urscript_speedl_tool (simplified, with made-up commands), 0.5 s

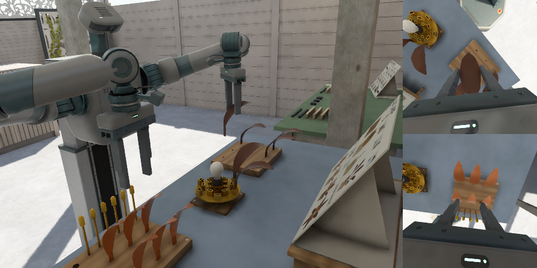R -173 332 637, 0 100 0, -55 0 -84, 62. L 110 329 1161, 1 100 2, -36 -1 93, 61. Base. Camera 578, -2 34 94, 100 5 0

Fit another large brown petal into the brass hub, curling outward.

right: speedl(in_tool([0.000, 0.001, 0.000, 0.00, 0.00, 0.00]), a=5)
right: rq_move(131)
left: speedl(in_tool([0.149, -0.098, 0.016, -0.03, -0.01, -1.48]), a=5)
left: rq_move(153)
set_base([0.000, 0.000, 0.000])
